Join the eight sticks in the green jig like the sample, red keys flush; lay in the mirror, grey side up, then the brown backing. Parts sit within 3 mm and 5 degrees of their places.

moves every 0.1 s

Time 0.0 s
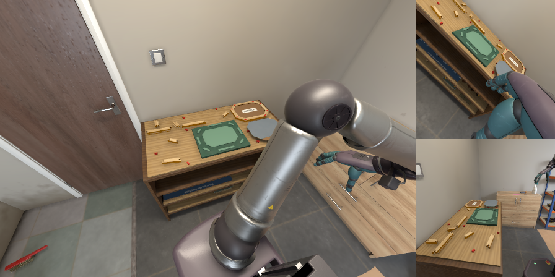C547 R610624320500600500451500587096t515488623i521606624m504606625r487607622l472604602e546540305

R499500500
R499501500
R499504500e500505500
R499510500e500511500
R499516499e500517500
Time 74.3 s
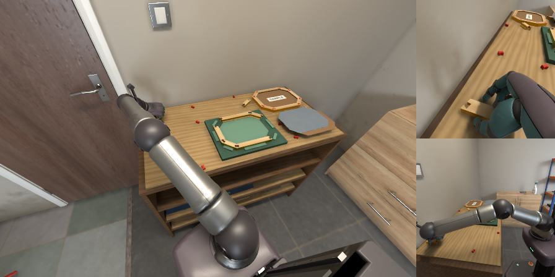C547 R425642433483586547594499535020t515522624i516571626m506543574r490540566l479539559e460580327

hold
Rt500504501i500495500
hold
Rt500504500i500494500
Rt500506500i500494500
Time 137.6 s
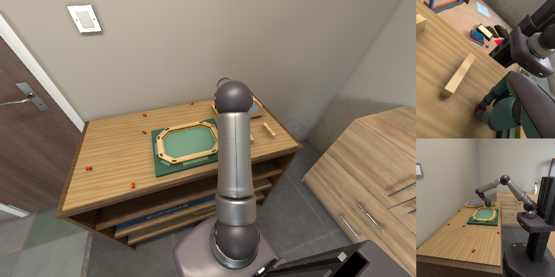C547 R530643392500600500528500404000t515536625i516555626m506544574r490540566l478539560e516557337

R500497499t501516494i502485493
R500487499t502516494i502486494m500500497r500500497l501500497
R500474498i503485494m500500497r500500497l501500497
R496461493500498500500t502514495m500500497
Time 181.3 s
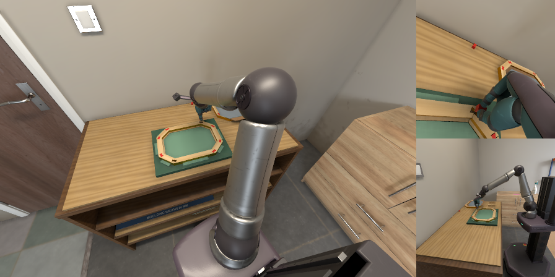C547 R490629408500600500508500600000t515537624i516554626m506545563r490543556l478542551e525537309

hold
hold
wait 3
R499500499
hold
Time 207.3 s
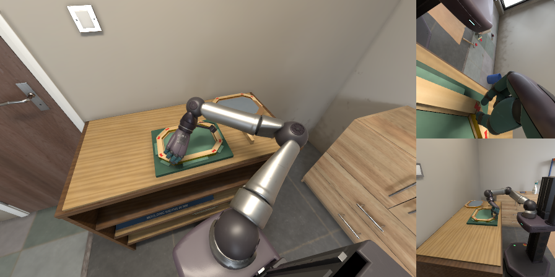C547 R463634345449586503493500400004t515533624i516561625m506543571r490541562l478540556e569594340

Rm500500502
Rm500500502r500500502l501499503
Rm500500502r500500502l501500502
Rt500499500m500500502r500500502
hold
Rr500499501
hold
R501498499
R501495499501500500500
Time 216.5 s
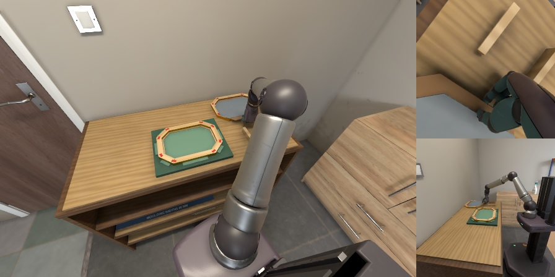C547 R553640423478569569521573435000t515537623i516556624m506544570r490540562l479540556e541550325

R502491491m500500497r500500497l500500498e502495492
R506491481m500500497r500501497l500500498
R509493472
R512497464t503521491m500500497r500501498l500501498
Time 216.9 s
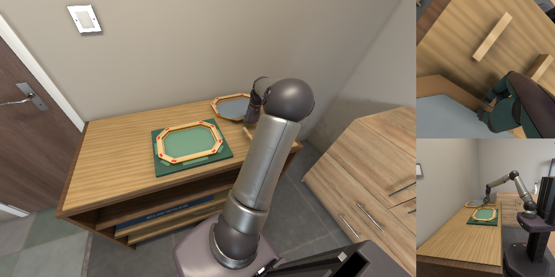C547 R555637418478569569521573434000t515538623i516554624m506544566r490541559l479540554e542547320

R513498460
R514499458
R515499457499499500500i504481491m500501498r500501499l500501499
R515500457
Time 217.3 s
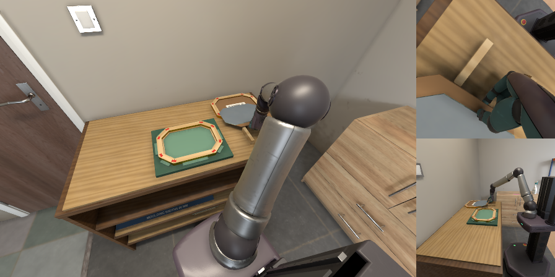C547 R560637404478569569521573435000t515538623i516554624m506544564r490541557l478541552e541541310

R514500457e499488472
R514500458r499501499l500501499
R514500458
R514500458
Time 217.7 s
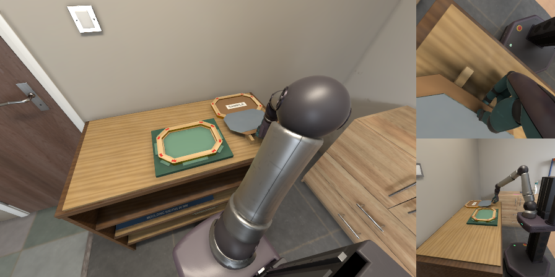C547 R565637390477568569521573435000t515537623i516554624m506545563r490542556l478542551e540537300

R514501458
R513502461
R511502467
R508502475
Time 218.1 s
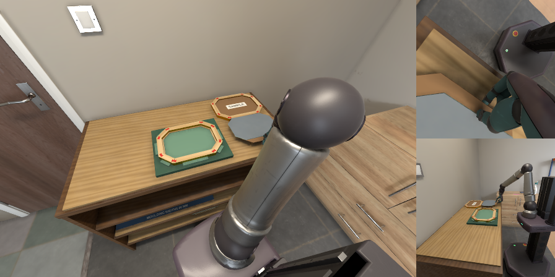C547 R569637377477568570521573435000t516537624i516554624m506545563r489542556l478542551e537534292

R506501482
R503501489
hold
hold
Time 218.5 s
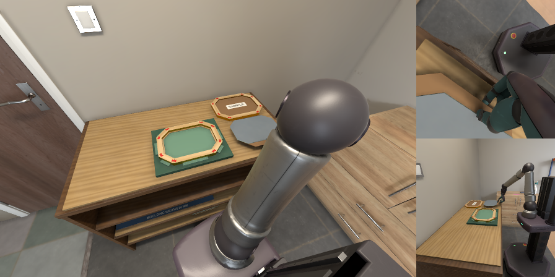C547 R571637372477568570521573435000t516537624i516555624m506545563r489542556l478542551e536533290

hold
Rt501517493i503485493r500501500
Rt500506498i501495498r500501500
Rt500499500i500501500r500499500
Rt500496500i499502500r500499500
Rt500495500i499504500
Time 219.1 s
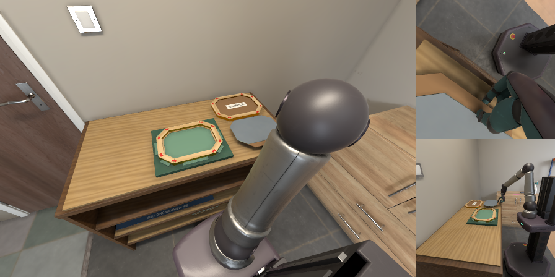C547 R571637372477569569521573434001t515535623i516557625m506545563r490542556l478542551e536533290

hold
hold
Rt500499500i500500499
R501499499
R502499494
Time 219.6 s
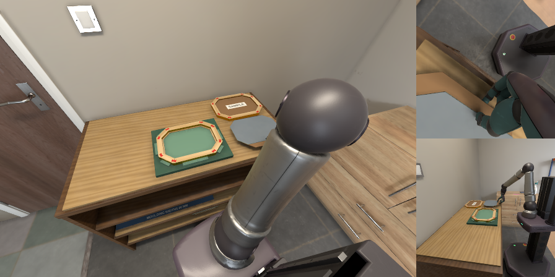C547 R571637372477569568521572434006t516531623i516561624m506545563r490542556l478542551e536533290

R504499489
R505499483i500499500
R506498481t500499500m500500501l500500501
R504488486t500499501i500501501m500500502r500498503l500500503
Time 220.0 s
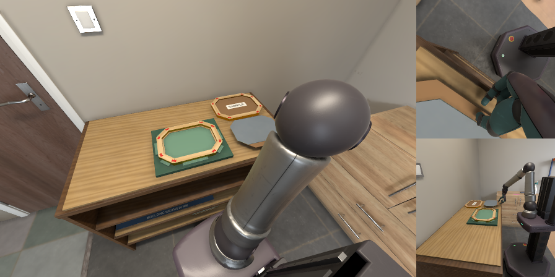C547 R572637367477569569521572434006t516531623i516561624m506545563r490542556l478542551e535532288

R502477493500497500500i500502501m500499507r500499506l500498504
R497473501499484500500t500499501i500502501m500499505r500499505l501497506
R493477506499469499500m500498505l501498503
R489485510499456499500m500499504r500500502e514503504
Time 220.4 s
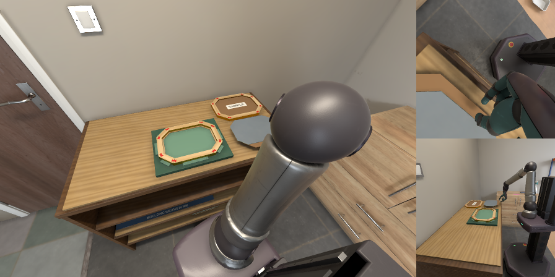C547 R572629366467570563532572438008t515530624i516563625m507543569r490540562l478540557e532532286

R487492512500449500500r500500502l501500502
R486497513500446500500i500501500
R484499514500445500500m500500502r500500502
R483500515500444499500m500501502r500500502l500500501
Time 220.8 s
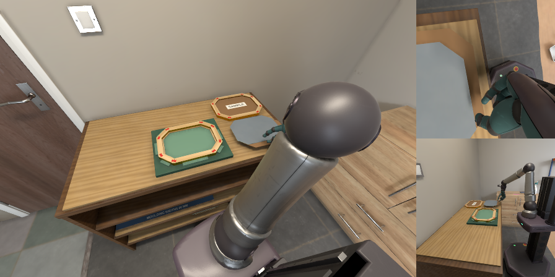C547 R566627369436570531563571469008t515530625i516564626m507542572r490540564l479540558e540534290

R482499515501444499500r500500502
R481499515501444499500e522512519
R480499515501445500500e521513519
R479499514501445500500e519513521
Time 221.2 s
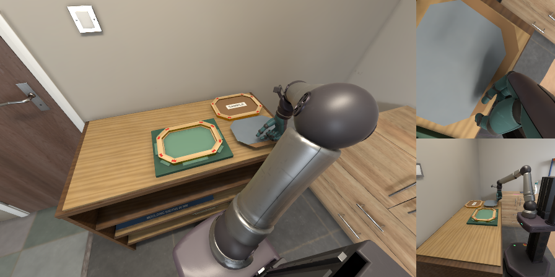C547 R559627373432571484569570517009t515530625i516564626m507543574r490540566l478539559e547538296

R478499514501445500500e514513522
R477499513501444499500e511512522
R477499512501444499500e509512521
R476499512501444500500
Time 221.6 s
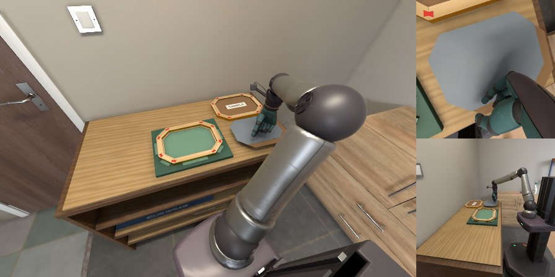C547 R552627376458572444543570558009t515530625i516564626m507543574r490540566l478539559e552542304

R476499511501445500500
R475499510501445500500
R475499508501445501500
R475499507501444501500e501507513
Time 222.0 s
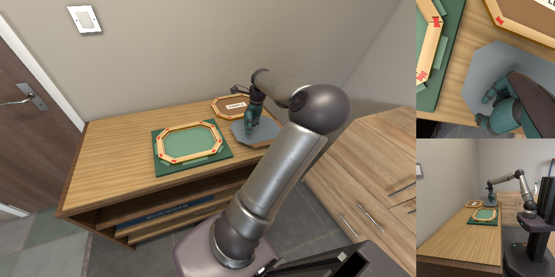C547 R545627380502572431496569572009t515530625i516564626m507543574r490540566l478539559e552546311

R475499506501444501500e501507510
R476499505501445501500e500505508
R476499504501445501500e499504506
R477499504501445501500e500502504
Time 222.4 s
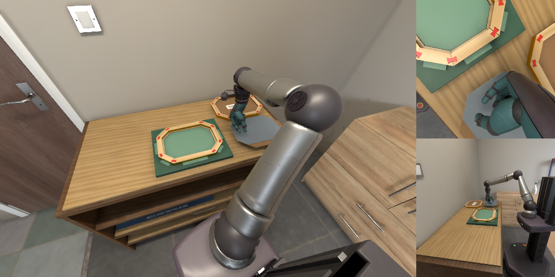C547 R538627383544573448451568554009t515530625i516564626m507543574r490540566l478539559e552548314

R478499503501444501500e501502502
R479498503500444501500e503501501
R481498502500446501500e504502500
R483499502500452501500e505502499
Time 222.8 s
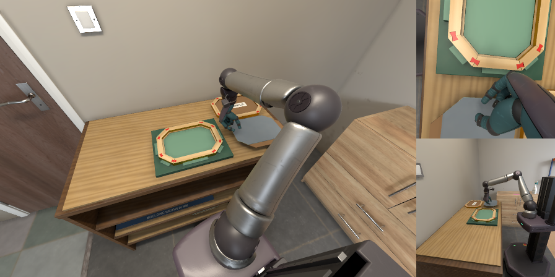C547 R532627386566574488427568511009t515530625i516564626m507543574r490540566l478539559e553548315

R487500501500459501500e506502498
R491504500500470501500
R494508500500481501500
R497507499500491500500
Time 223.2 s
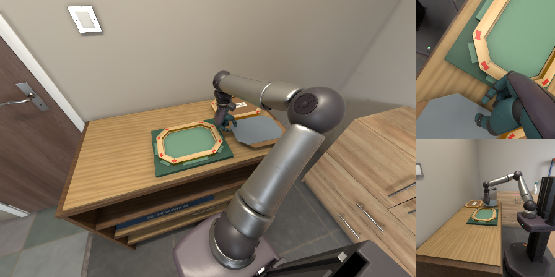C547 R528628387565574515428567480009t515530625i516564626m507543574r490540566l478539559e555549314

R499504499500496500500
hold
hold
hold
R501502499
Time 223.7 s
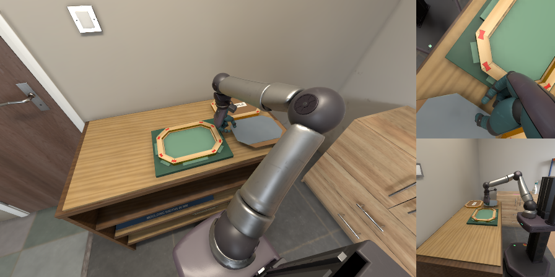C547 R527629387565574517429567478009t515530625i516564626m507543574r490540566l478539559e555549315

R502506499501501500500
R503511499
R504514499
R506516499501500501500
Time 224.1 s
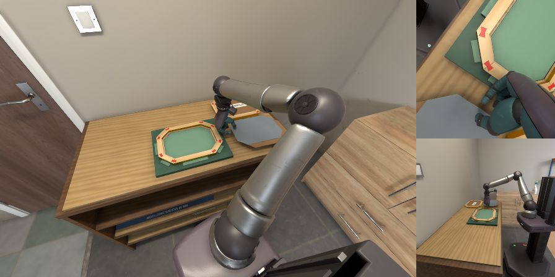C547 R528633387565574517429567479009t515530625i516564626m507543574r490540566l478539559e556550315

R509515500501500501500
R511511501
R512506502501500500500
R511503502
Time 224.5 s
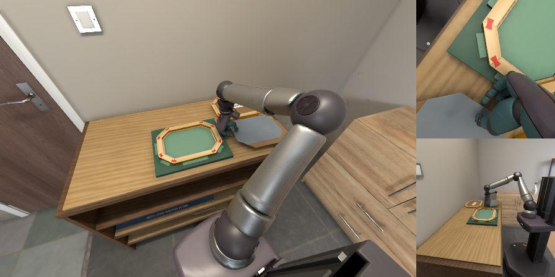C547 R531637388564575518428567479009t515530625i516564626m507543574r490540566l478539559e557551315

R509501501
hold
hold
hold
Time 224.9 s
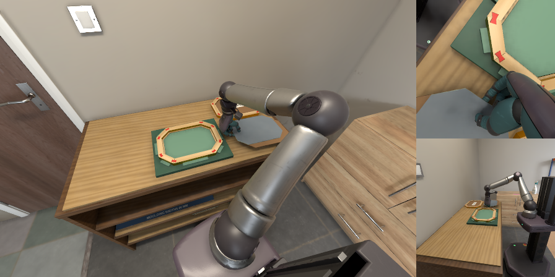C547 R534638388564574518428567480009t515530625i516564626m507543574r490540566l478539559e558551315

hold
Rt500506500i500495500
hold
Ri500495500
Rt500500499i501494500
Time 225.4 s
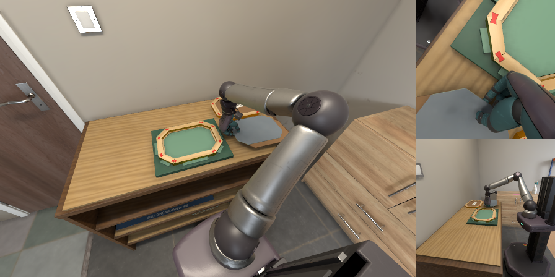C547 R534637388564574518429567480003t515534625i516560626m507543574r490540566l478539559e558551315

Rt500502499i500498499
Rt501512496i502490496m500500499r500500499l501500499
Rt502522493i503482492m500500497r500500497l501500497
Rt502526490i504477490
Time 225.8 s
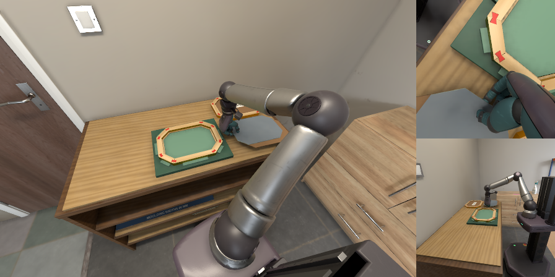C547 R534638389565574518429567480000t515537624i516557625m507544572r490540564l479540557e558551315

R499494499m500500497r500500497
R497486498m500500497r500500497l500500498
R488480497t503523490i504478490m500500497l500500498e497496496
R476481495500499501500m500500497r500500497l500501498
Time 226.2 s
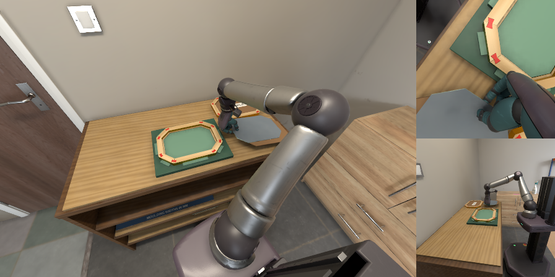C547 R532633388565574519429567480000t515538624i516555624m507544568r490540561l479540555e557550314

R461486494500498501500
R450493493i504481491m500500497r500501497l500501498
R443497492501497501500
R440500490m500500497r500501498l500501498e479500516
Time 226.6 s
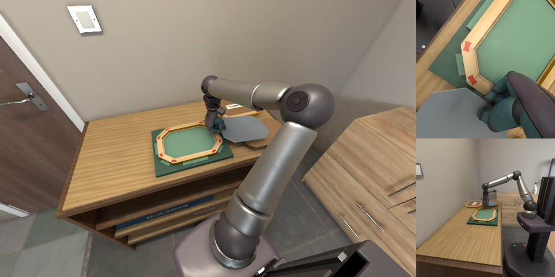C547 R514630386564574521429568478000t516538623i516554624m507544565r490541558l478541553e551548316

R440500489501497501500e478502517
R440500487e477502517
R441500485m500501498r500501499l500500499
R442501483
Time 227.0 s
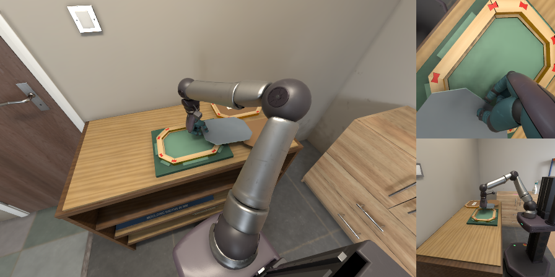C547 R493631382564574523430568477000t516538623i516554624m507544563r490542557l478542551e542549322

R443501482
R443501481r499501499
R446500482e472506515
R453500484e475507514
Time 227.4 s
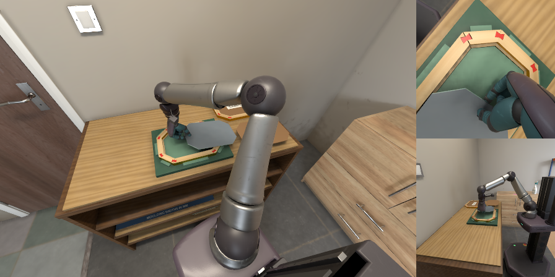C547 R473631375564574523430568478000t515538623i516554624m507545562r489542556l478542551e531549327

R463501487e480507512
R472500490
R482500493
hold
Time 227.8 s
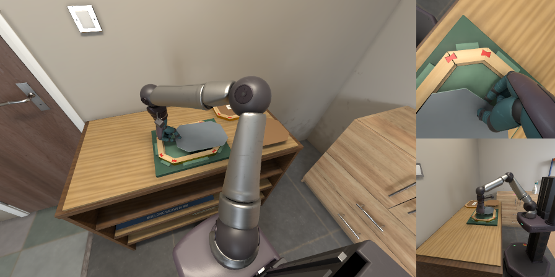C547 R464631372564573523430568478000t515538623i516555624m507545562r489542556l478542551e525551331

hold
hold
R494500498498501502500
R487500496497502502500
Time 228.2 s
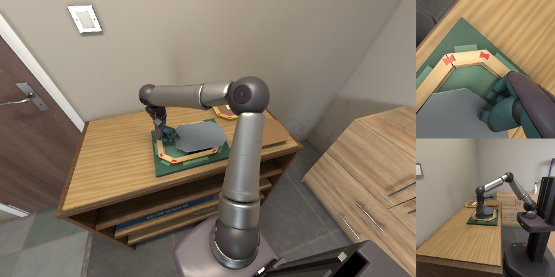C547 R462631372564574522430567477000t515539623i516555624m507545562r489542556l478542551e524551331

R482500494
R481500493
R481499493
R481499493
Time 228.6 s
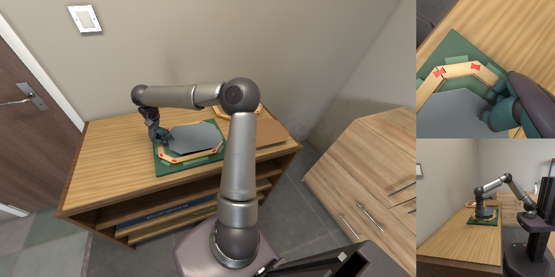C547 R455631370564574520429567477000t515539623i516555624m507545562r489542556l478542551e519553333

R481499493500499502500
R483499493
R488499495
R494500497
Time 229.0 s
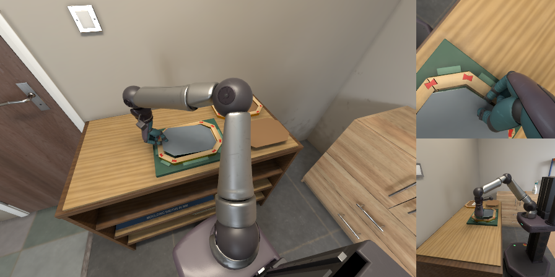C547 R450631368563575521429567477000t515539623i516555624m507545562r489542556l478542551e515554334

R500502499
R502503500
R503502501
R504501501
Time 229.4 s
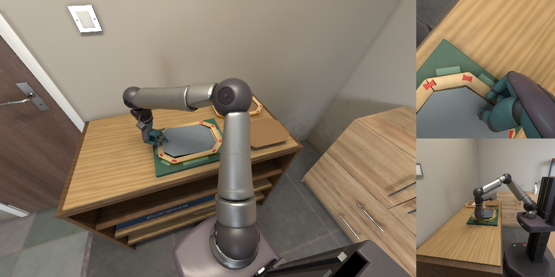C547 R450632368563575521429566477000t516540623i516555624m507545562r489542556l478542551e515554334

hold
hold
R502500500500500497500t504524489i505476488
R500500499502500494500t505528486i506471485r500501500
R498499499503500490500t505529485i506471484
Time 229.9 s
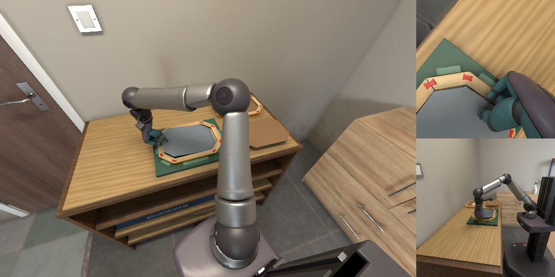C547 R450632368566572521431569477000t516540623i516555624m507545562r489543556l478542551e513554334

R498498498505500488500i506470484e477505502
R498497498506500485500t505529485i506471484
R498497498508501483500
R499496498509501482500
